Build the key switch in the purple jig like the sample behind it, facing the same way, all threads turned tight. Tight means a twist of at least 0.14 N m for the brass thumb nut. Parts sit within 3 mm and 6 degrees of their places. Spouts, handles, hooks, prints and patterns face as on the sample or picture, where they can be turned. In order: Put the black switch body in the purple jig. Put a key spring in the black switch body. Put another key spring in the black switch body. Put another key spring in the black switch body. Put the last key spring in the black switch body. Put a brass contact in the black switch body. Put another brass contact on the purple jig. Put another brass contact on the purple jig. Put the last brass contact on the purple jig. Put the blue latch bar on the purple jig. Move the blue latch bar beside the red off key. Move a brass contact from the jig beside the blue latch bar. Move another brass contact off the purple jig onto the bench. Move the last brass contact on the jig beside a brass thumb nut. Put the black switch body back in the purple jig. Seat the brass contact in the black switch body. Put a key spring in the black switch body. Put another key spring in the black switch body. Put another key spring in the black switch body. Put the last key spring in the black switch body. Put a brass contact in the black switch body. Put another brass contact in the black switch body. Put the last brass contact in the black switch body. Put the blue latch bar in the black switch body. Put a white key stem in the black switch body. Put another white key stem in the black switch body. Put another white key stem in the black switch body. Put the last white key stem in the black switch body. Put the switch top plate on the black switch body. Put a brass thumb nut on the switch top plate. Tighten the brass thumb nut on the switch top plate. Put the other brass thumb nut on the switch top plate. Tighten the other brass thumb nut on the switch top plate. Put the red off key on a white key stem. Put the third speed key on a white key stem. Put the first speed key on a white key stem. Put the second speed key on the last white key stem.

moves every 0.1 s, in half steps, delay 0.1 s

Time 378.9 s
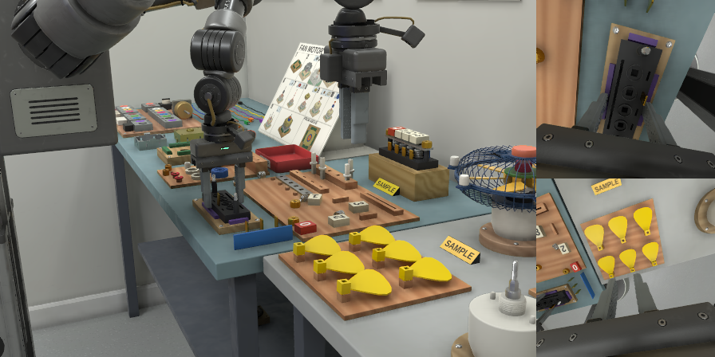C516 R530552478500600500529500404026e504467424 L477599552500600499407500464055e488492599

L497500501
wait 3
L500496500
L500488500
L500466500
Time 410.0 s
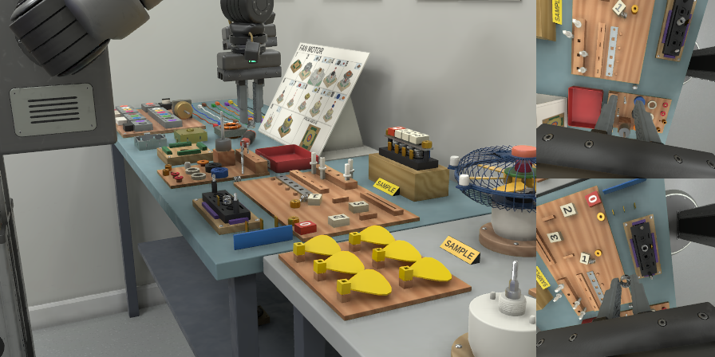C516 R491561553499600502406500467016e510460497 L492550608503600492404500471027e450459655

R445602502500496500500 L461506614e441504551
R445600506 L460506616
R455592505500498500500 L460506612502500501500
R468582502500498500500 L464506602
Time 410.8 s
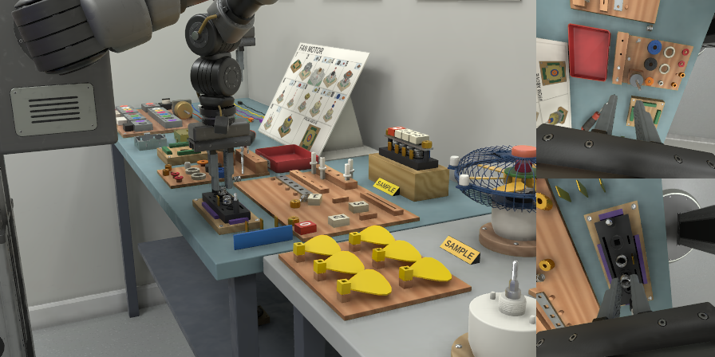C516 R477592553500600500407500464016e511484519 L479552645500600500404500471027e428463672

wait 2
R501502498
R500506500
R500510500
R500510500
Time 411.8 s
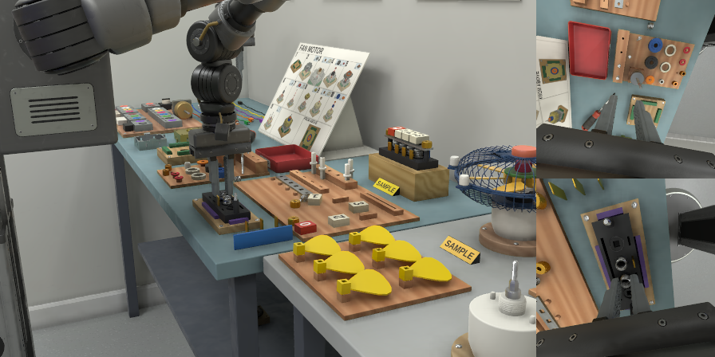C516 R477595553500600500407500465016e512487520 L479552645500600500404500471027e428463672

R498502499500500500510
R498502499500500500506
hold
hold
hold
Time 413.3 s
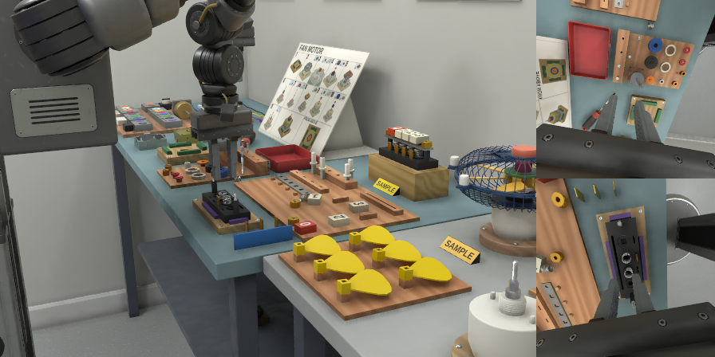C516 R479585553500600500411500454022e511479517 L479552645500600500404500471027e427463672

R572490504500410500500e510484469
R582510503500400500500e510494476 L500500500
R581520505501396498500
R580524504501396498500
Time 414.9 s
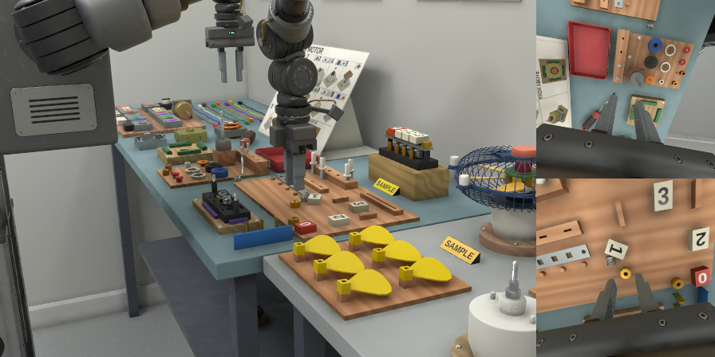C516 R512592555500600501536501407030e517482507 L479552645500600500404500471027e427463672

R500526500
R500534500
R498534499
R498528499e507530500
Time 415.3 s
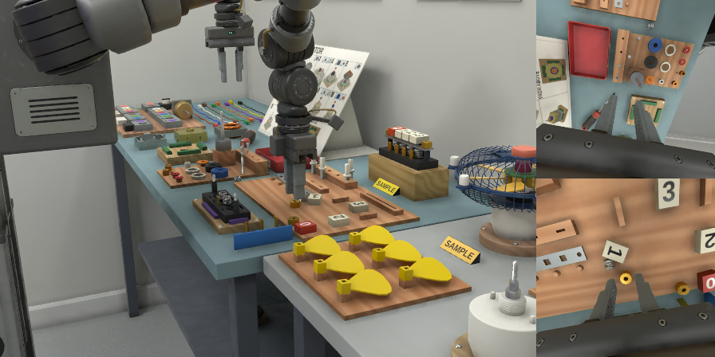C516 R512598555500600500536500407030e517486508 L479552645500600500404500471027e427463672

R500520500e508526495
R500512500e507526497
R500504500e505514496
hold
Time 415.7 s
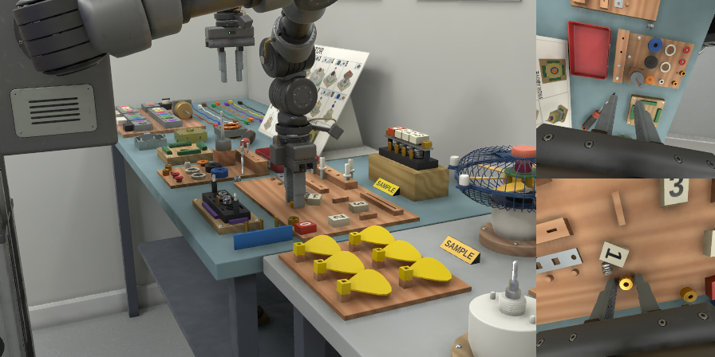C516 R512602555500600500536500407030e519491508 L479551645500600500404500471027e427463672

hold
R498500499500500500470 L500500500
hold
hold
hold
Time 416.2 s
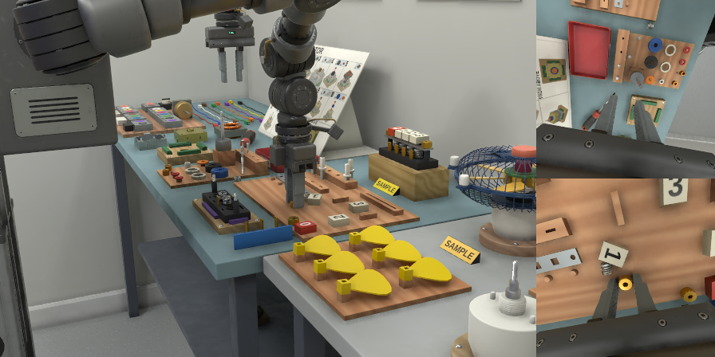C516 R512602555500600500535500406020e519492508 L479552645500600500404500471027e427463672

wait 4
R500496500
R498492499
R491490492
R484492483
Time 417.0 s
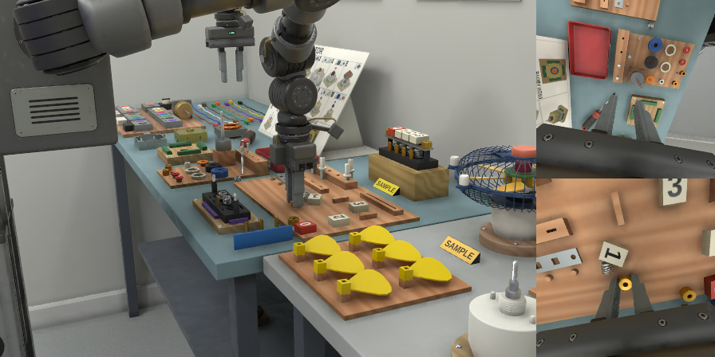C516 R512601555500600500535500407019e519491508 L479552645500600500404500471027e427463672

R479496478
R477500477
R481504481
R488506488
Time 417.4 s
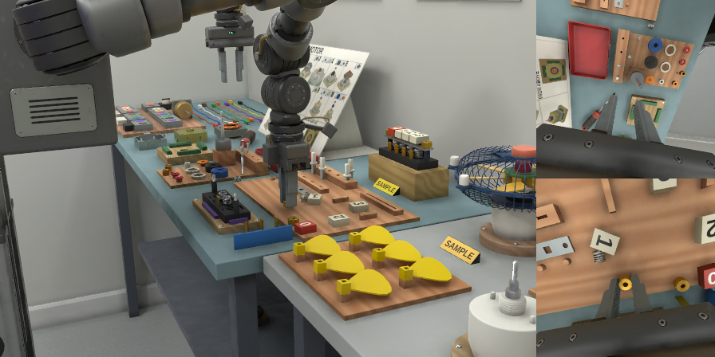C516 R508600551500600501535501407019e520490505 L479552645500600500404500471027e427463672

R496508495
R499506497
hold
hold
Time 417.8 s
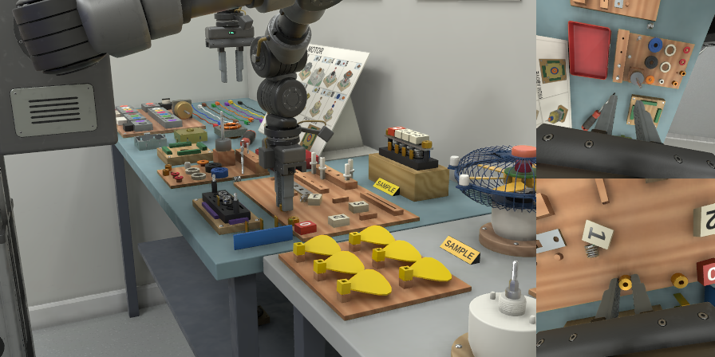C516 R507601550500600500535500406019e520491505 L479552645500600500404500471027e427463672

R498500499500498500510
R498500499500498500508
hold
hold
hold
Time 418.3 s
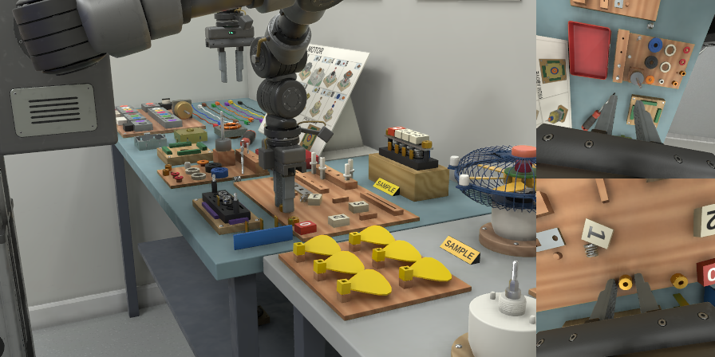C516 R507602549500600500536500407029e520491505 L479552645500600500404500471027e427463672

hold
hold
hold
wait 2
R500492500
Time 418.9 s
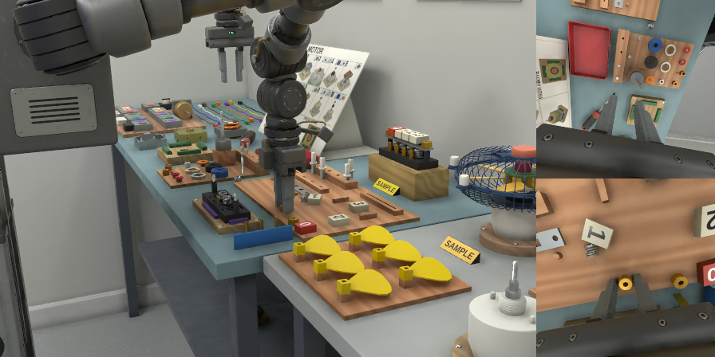C516 R507602549500600500536500407027e520491505 L479552645500600500404500471027e427463672

R501482503
R505462508500502500500
R511448516500506500500
R524452538500510500500
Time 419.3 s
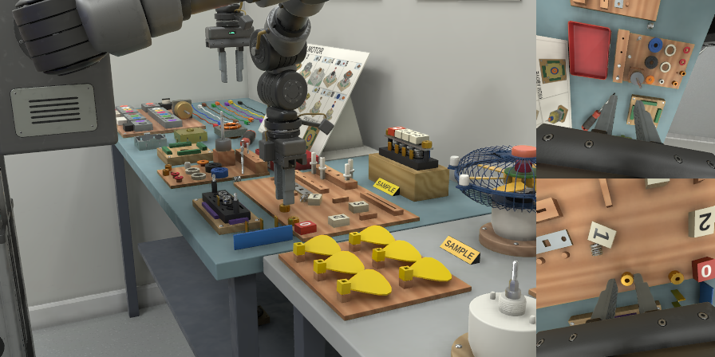C516 R507596550500600500535500406027e520489504 L479552645500600500404500471027e427463672

R535470554500514500494
R533492553500514500500
R525506539500510500500
R514508520
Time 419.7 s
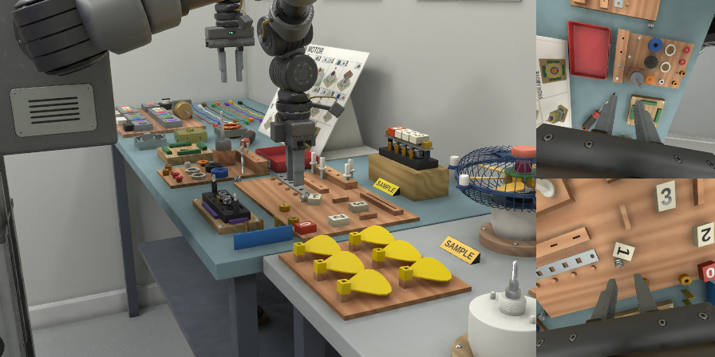C516 R513591560500600500527500404021e518486508 L479552645500600500404500471027e427463672

R504504505
hold
hold
hold
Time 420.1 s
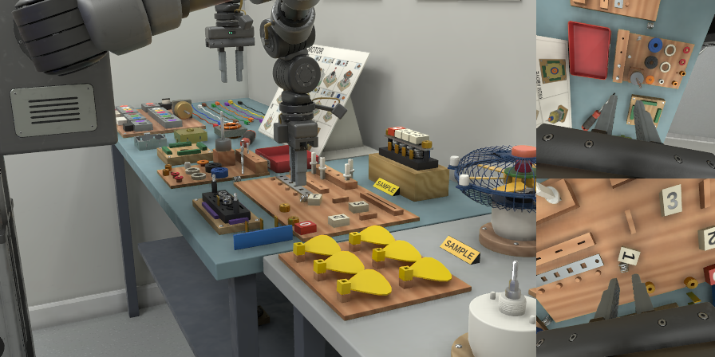C516 R514592561500600500526500403021e517487510 L479552645500600500404500471027e427463672

hold
hold
R500500500
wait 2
R500508500
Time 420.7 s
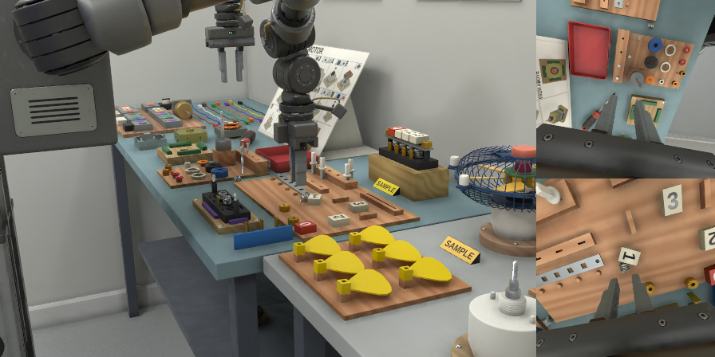C516 R514592561500600500526500404021e517487510 L479552645500600500404500471027e427463672

R500518500
R500528500e498514511
R500534500e498522515
R500536500
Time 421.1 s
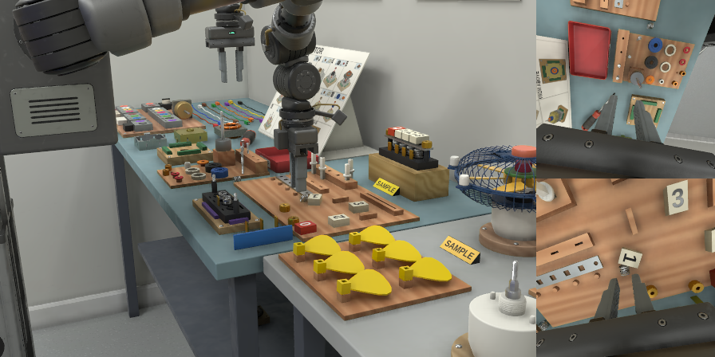C516 R515596561500600500526500404021e517489511 L479552645500600500404500471027e427463672

R498532499
R501522498
R501512498
R500504500
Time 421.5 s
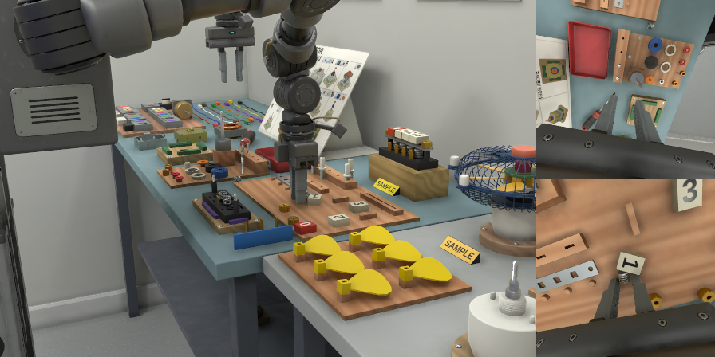C516 R514602561500600500526500404021e517494512 L479552645500600500404500471027e427463672

hold
R500500500500500500479
hold
hold
hold
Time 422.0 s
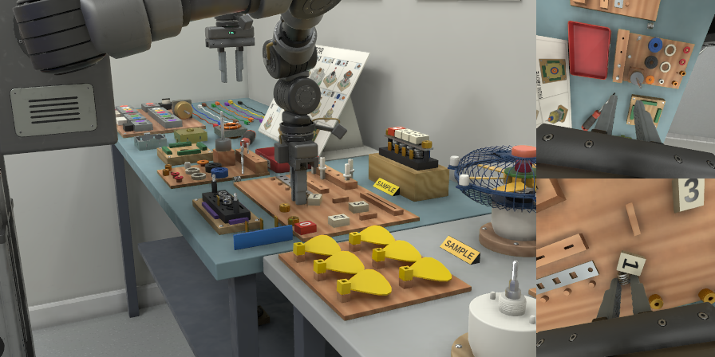C516 R514602562500600500526500404016e517494513 L479552645500600500404500471027e427463672

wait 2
R498494499
R498486499
R500466500
R500444500
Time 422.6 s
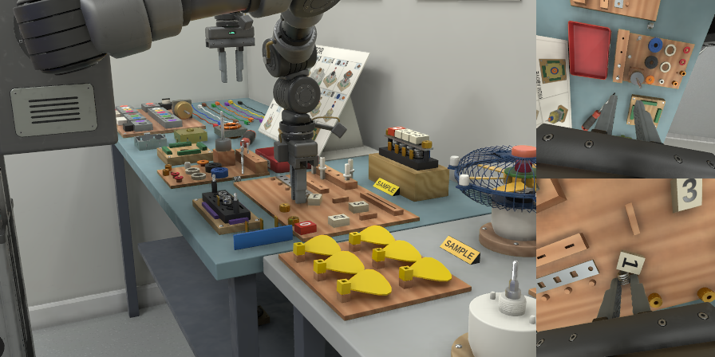C516 R514601561500600500526500404016e517493512 L479552645500600500404500471027e427463672

R500424500
R500414500 L499498497
R498414499502496501500 L504492486494500499500
R497422498506488501500e489436472 L510484469489500495500
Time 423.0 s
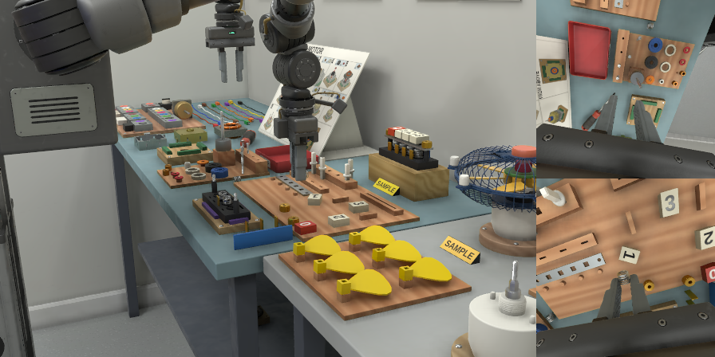C516 R515588562500600501526501404016e516484509 L479552645500600500404500471027e427463672

R497438498512472503500e497450458 L521472443478500494500e496510507
R495454497520456503500e508466444 L529462417470500491500e499516509
R493468496527446502500e517482430 L536454403464500490500e499516509
R493472496532440501500 L537450396461500488500e498512508
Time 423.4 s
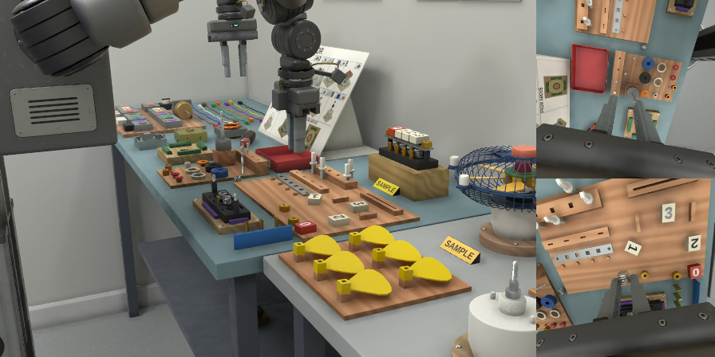C516 R514575561498600508543508410016e516473501 L483547635504599487404500471027e427464673

R491474495533438499500 L537448394461500488500
R490474497534440495500 L536448395461500488500
R490474497534440490500 L536448395459500487500
R493474496536442487500 L536448398459500487500
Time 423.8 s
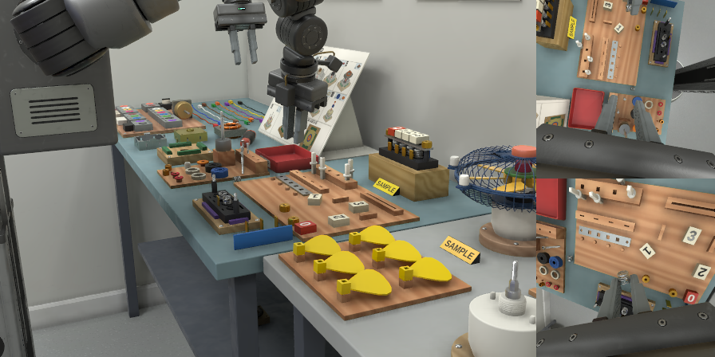C516 R512569560492596528575524439016e519472486 L490537614512592462404500471027e428467674

R493474496537442485500 L535450400461500488500e518524504
R491474495538444483500 L533456403464500490500e527522498
R491474495539446479500 L530476413470500491500e530522497
R491472495540448477500 L524500426480500495500
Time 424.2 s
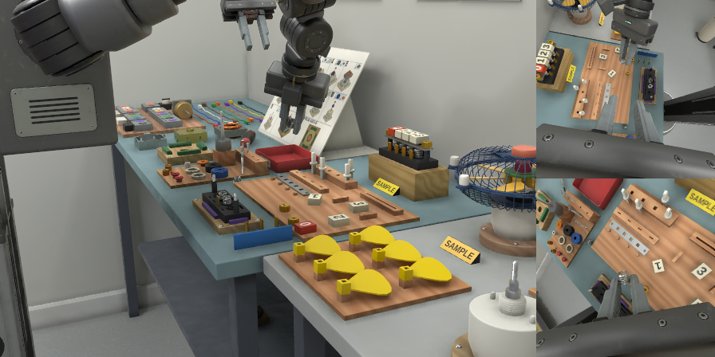C516 R510564560486587547595526481016e521474471 L497527594518578440404500471027e432471675

R493472496539450475500 L519526439489500495500
R493474496536456475500e500520442 L517542449
R495480497529466480500 L515548453498500499500
R495486497518478485500 L514548454
